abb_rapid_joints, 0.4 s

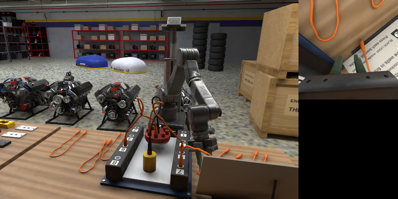R joints -25 53 63 5 39 49, 726 248 77, 36 23 -90, 41 83 37, 32. Torso joints 408. Base. Camera 1448 170 577, -93 -21 -29, -22 98 1
MoveAbsJ [-24.5,53.0,62.8,5.4,39.2,49.5], vmax, fine, tool0;
g_MoveTo 32.1;
Set_torso [408.3];
Set_base [0.0,0.0,0.0];

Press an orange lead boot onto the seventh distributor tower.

MoveAbsJ [-27.0,59.9,49.7,6.2,51.7,49.6], vmax, fine, tool0;
